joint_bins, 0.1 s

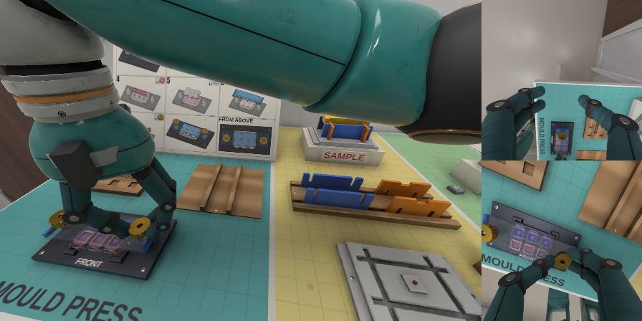R joints 68 10 -57 92 59 -106 170, 359 81 47, 0 0 -100, 8 -100 0, 16, tips 0 -18 145, 12 15 146, -12 16 146. L joints 62 77 -49 99 -92 93 15, 451 367 139, 0 0 -100, 94 -35 0, 50, tips 0 34 146, 12 -33 146, -12 -32 146. Torso joints 487. Base. Head -12 34. Camera 195 -17 242, 81 -17 -57, -20 -98 0

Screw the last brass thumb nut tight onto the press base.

128 128 128 128 128 128 128 3 128 126 129 128 129 128 128 129 128 128 128 128 128 128 128 128 101 128 128 128 128 128 128 128 128 128 128 128 128 128 128 128
